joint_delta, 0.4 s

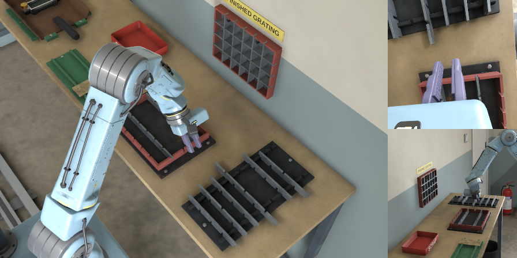R joints -13 33 12 114 -64 70 -53, 486 65 84, 0 -56 -83, -100 0 0, 16. Torso joints 510. Base. Camera -5 -535 1145, 40 48 -78, 77 -64 0

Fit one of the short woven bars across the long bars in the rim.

R591447462602473382502500 B500500500
